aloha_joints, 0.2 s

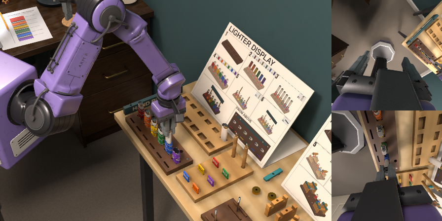R joints 150 9 -21 122 14 -32 -84, 397 -385 117, 0 0 -100, 90 -44 0, 12. L joints 151 -3 36 84 8 -84 66, 491 17 324, 0 0 -100, 4 -100 0, 94. Torso joints 741. Base. Camera -503 -968 1225, 60 40 -69, 55 -84 0
[2.628, -0.048, 0.632, 1.469, 0.145, -1.461, 1.144, 1.00, 2.616, 0.161, -0.363, 2.121, 0.249, -0.552, -1.467, 0.12, 0.741, 0.000, 0.000, 0.000]

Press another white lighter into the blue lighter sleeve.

[2.628, -0.048, 0.632, 1.469, 0.145, -1.462, 1.144, 1.00, 2.504, 0.207, -0.336, 2.095, 0.222, -0.440, -1.500, 0.00, 0.741, 0.000, 0.000, 0.000]
